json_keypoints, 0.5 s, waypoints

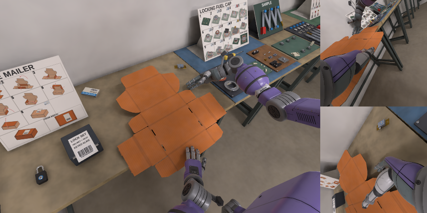R 611 -195 916, -1 99 -17, 70 -11 -71, 96, tips 15 -12 123, 21 106 124, 4 107 125, -13 107 122. L 296 65 774, 11 -10 -99, -71 69 -15, 30, tips 55 -104 74, 26 -143 97, 4 -154 101, -18 -145 97. Base. Camera 183 341 1520, 51 -39 -77, -57 -82 3
{"right": {"points": [612.1, -313.5, 936.4, 570.9, -188.5, 957.6, 651.5, -201.8, 875.3], "thumb": [15.0, -12.3, 123.0], "index": [21.0, 106.0, 124.1], "middle": [3.9, 106.6, 124.9], "ring": [-12.5, 106.8, 121.6]}, "left": {"points": [283.1, 76.1, 892.4, 278.6, 81.9, 770.1, 313.9, 47.3, 777.3], "thumb": [55.1, -103.6, 74.4], "index": [26.4, -143.0, 97.1], "middle": [4.4, -154.3, 100.9], "ring": [-17.5, -145.0, 97.0]}, "base": [0.0, 0.0, 0.000]}

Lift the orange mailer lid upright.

{"right": {"points": [638.8, -247.3, 897.8, 602.9, -127.9, 945.0, 669.6, -126.7, 850.1], "thumb": [14.9, -12.0, 123.1], "index": [21.1, 105.6, 124.3], "ring": [-12.6, 106.7, 121.6]}, "left": {"points": [284.1, 76.0, 891.8, 279.4, 81.7, 769.6, 313.8, 48.0, 776.4], "thumb": [55.3, -103.6, 74.4], "index": [26.4, -143.1, 97.0], "middle": [4.5, -150.7, 105.0], "ring": [-18.1, -144.6, 96.9]}, "base": [0.0, 0.1, 0.000]}
